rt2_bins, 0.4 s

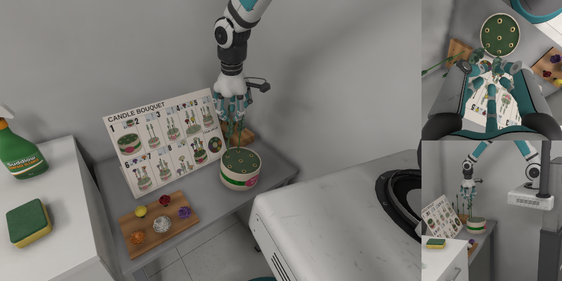R 548 66 277, 10 -13 -99, 19 98 -11, 34, tips 0 -26 147, 23 -8 147, 14 20 147, -15 20 147, -23 -8 146. Camera 20 334 628, 73 -27 -62, -33 -94 2

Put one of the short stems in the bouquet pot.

0 183 94 137 115 135 115 200 128 128 128 128 128 128 128 128 128 128 128 128 128 128 128
